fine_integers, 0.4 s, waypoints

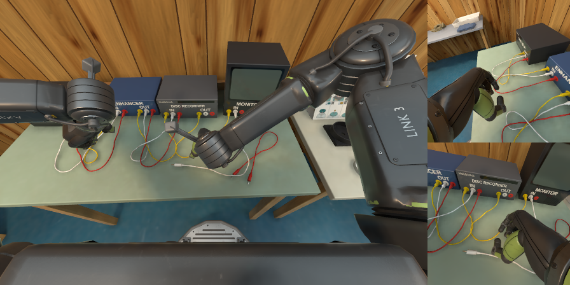R 385 69 886, 6 42 -90, 96 -28 -6, 7, tips 18 31 106, 18 63 108, 6 44 74, -10 40 66, -22 39 59. L 380 338 980, 40 8 -91, 19 -98 0, 7, tips 18 -31 107, 18 -63 108, 6 -43 74, -10 -40 66, -22 -39 60. Base. Head 0 54. Camera 95 2 1326, 59 0 -81, 0 -100 0
38481,6875,88579,-22449,-16669,-4411,726,1753,3128,10644,1763,6319,10818,604,4388,7369,-1020,4016,6576,-2169,3941,5941,38022,33816,98026,-30221,-2950,-6380,720,1771,-3077,10689,1796,-6274,10783,578,-4318,7396,-968,-4020,6575,-2168,-3941,5982,0,0,0,6,9408

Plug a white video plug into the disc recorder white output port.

34442,9954,86832,-20606,-19277,-4354,717,1720,3079,10622,1747,6270,10807,595,4399,7343,-1032,4022,6512,-2142,3941,5957,38031,33790,98030,-30220,-2947,-6395,692,1771,-3143,10749,1741,-6286,10782,616,-4290,7381,-973,-4022,6557,-2154,-3943,5985,-3,0,-1,-13,9406
